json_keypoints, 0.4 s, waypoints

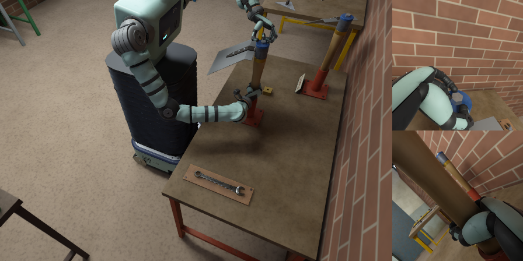R 499 37 845, -46 89 0, 89 46 0, 0, tips 13 39 101, 18 44 101, 4 34 101. L 517 -7 1081, 9 -80 -59, -99 -11 0, 17, tips 14 -19 91, 14 -60 92, 5 -36 62. Base. Camera 674 -906 1657, -28 56 -78, 91 42 -3
{"right": {"points": [553.7, -70.0, 845.1, 490.1, 32.2, 844.6, 507.9, 41.4, 844.6], "thumb": [13.0, 39.5, 100.9], "index": [18.2, 43.8, 101.1], "middle": [4.2, 33.7, 101.3]}, "left": {"points": [505.8, 89.0, 1152.1, 498.8, -9.3, 1081.2, 535.3, -5.1, 1081.3], "thumb": [14.3, -18.7, 90.7], "index": [13.8, -59.8, 91.9], "middle": [5.5, -36.4, 62.0]}, "base": [0.0, 0.0, 0.000]}

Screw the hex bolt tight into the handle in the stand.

{"right": {"points": [558.6, -68.6, 845.8, 493.3, 32.5, 845.3, 510.9, 42.0, 845.4], "thumb": [15.0, 64.3, 86.0], "index": [16.7, 30.5, 93.2], "middle": [4.2, 30.5, 99.2]}, "left": {"points": [510.2, 89.0, 1150.2, 505.0, -8.8, 1079.2, 534.4, -5.9, 1079.3], "thumb": [13.8, -22.7, 89.7], "index": [14.3, -55.8, 90.4], "middle": [5.5, -36.2, 61.4]}}
